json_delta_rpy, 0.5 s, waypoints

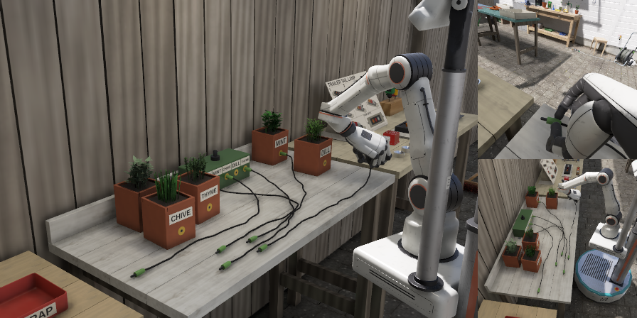R 517 -235 899, 22 -39 -90, -84 -53 3, 0, tips 25 50 154, 26 79 157, 9 64 89, -14 61 79, -31 60 72. Base. Camera -813 1206 1573, 80 -50 -33, -53 -85 0

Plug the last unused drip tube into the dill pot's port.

{"arm": {"position": {"x": 15.3, "y": 28.2, "z": 11.9}, "rotation": {"roll": 0.1, "pitch": -0.4, "yaw": 21.5}, "thumb": {"thumb_x": 1.2, "thumb_y": 9.1, "thumb_z": -4.2}, "index": {"index_x": 1.8, "index_y": -8.3, "index_z": -4.2}, "middle": {"middle_x": 0.0, "middle_y": 0.0, "middle_z": -0.9}, "ring": {"ring_x": -0.2, "ring_y": 0.4, "ring_z": -0.3}, "little": {"little_x": 0.6, "little_y": 0.0, "little_z": 0.0}}, "base": {"forward": -0.2, "left": -0.5, "turn_left": 0.0}}
